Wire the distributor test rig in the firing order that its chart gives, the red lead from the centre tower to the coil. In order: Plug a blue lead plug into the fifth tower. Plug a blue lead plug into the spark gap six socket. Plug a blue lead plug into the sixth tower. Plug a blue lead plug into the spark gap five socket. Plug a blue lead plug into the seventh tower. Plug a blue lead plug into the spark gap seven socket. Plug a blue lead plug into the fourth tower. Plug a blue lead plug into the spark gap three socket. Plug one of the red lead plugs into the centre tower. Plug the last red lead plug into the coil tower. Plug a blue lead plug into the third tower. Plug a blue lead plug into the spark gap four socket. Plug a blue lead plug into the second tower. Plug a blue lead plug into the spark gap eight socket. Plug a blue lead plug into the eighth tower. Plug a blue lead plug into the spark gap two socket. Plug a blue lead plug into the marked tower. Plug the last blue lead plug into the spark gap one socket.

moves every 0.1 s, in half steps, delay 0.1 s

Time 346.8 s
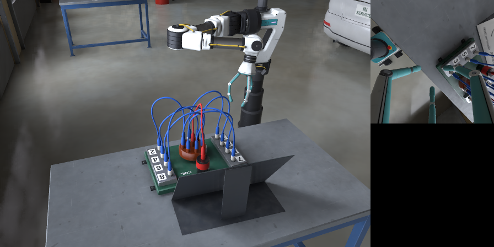C532 R567680587484597482425476438070t500459699i535521700m464521700e490602600

R565454561508500493500e545474463
R548466546e530486473
R528480528e514492487
hold
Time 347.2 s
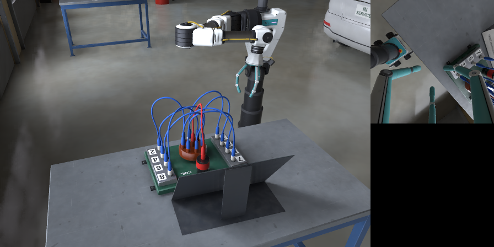C532 R578673596487598485425481437070t500459699i535521700m464521700e500598592

hold
hold
hold
hold
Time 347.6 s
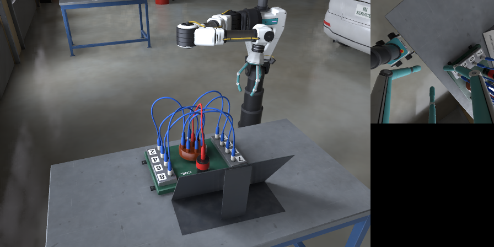C532 R578672597488598486425482437070t500459699i535521700m464521700e501597591

hold
hold
hold
hold
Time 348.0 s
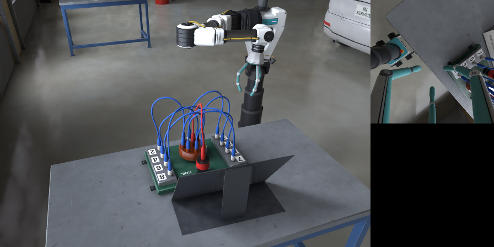C532 R578672597488598486425482437070t500459699i535521700m464521700e501597591

hold
hold
hold
hold
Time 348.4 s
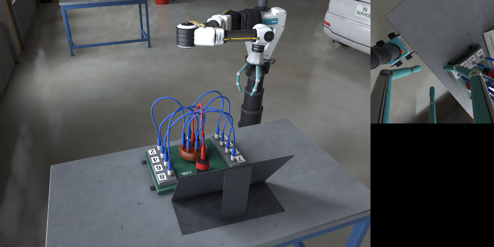C532 R578672597488598486425482437070t500459699i535521700m464521700e501597591

done
